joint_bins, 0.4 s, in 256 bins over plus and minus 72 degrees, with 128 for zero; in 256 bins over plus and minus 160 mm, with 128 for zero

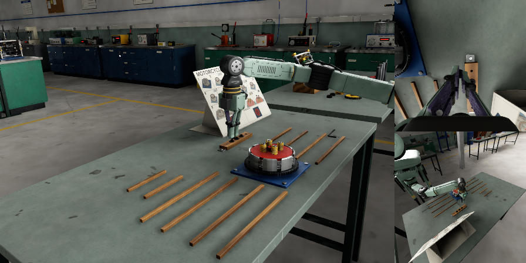R joints -18 101 -85 57 96 -100 -25, 673 477 71, 1 0 -100, 98 18 1, 4. Torso joints 607. Base. Camera -206 1265 468, 77 -55 -31, -59 -80 -4

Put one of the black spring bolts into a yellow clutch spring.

130 129 133 145 130 124 80 0 129 128 128 128
